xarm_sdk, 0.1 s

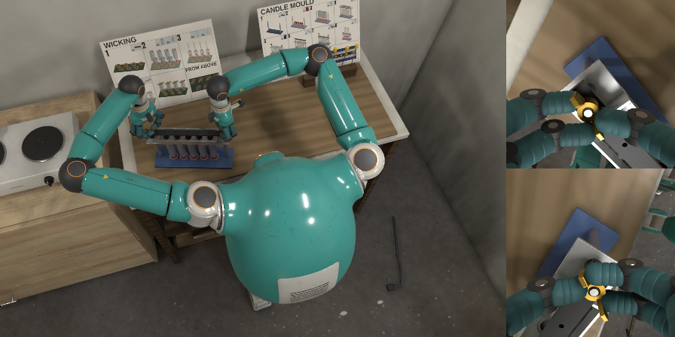R 342 109 1046, 1 1 -100, -95 -31 -1, 3, tips 0 -11 129, 12 4 128, -12 14 129. L 413 346 1051, 1 0 -100, 50 -87 1, 4, tips 0 12 129, 12 -16 132, -12 -3 129. Base. Camera -417 200 2193, 46 -11 -88, -27 -96 -2
right.set_servo_cartesian([341.9, 109.3, 1046.4, -179.3, 0.6, -71.9])
right.set_gripper_position(20)
right.move_thumb(0.0, -11.0, 129.1)
right.move_index(11.5, 4.1, 128.5)
right.move_middle(-11.5, 14.1, 128.9)
left.set_servo_cartesian([412.5, 346.4, 1051.3, 179.7, -0.5, 30.0])
left.set_gripper_position(29)
left.move_thumb(0.0, 11.8, 129.0)
left.move_index(11.5, -15.8, 132.5)
left.move_middle(-11.5, -3.4, 128.5)
base.move(0.0, 0.0, 0.0)

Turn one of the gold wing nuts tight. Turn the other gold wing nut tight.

right.set_servo_cartesian([341.9, 111.4, 1046.4, -179.3, 0.6, -72.0])
right.set_gripper_position(0)
right.move_thumb(0.0, 5.0, 118.1)
right.move_index(11.5, -4.9, 122.5)
right.move_middle(-11.5, -3.9, 118.9)
left.set_servo_cartesian([415.1, 347.6, 1050.2, 179.8, -0.4, 29.4])
left.set_gripper_position(0)
left.move_thumb(0.0, -4.8, 117.2)
left.move_index(11.5, 8.2, 117.4)
left.move_middle(-11.5, 4.4, 123.4)
base.move(-0.1, -0.2, 0.0)
